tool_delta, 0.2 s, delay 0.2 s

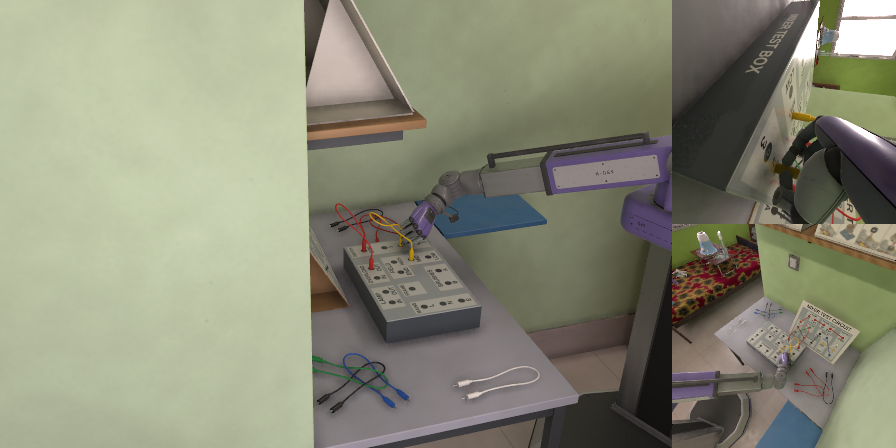R 175 1051 1872, -79 61 5, -6 0 -100, 0, tips 14 38 104, 19 57 104, 7 33 71, -8 29 65, -17 31 57. Base. Camera 1928, 0 47 88, 100 0 0

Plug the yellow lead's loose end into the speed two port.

R498500485500500500509t504490501i498511502m500502513r499502512l500501509 B500500500
